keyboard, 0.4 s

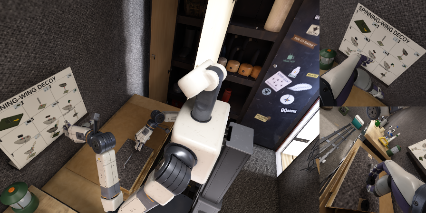R -59 934 699, -26 96 -3, -55 -17 -82, 24, tips 15 26 124, 24 65 125, 7 65 125, -10 42 56, -22 42 51. L -330 620 588, -25 36 90, 96 3 26, 96, tips 15 12 123, 21 -106 124, 4 -106 125, -13 -107 122, -28 -104 102. Base. Camera 1841, 4 65 76, 100 -7 0

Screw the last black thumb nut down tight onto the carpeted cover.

R> a56 f1 s80 i2 q12 l5 x15 thumb 2 0 0 ring 0 1 0
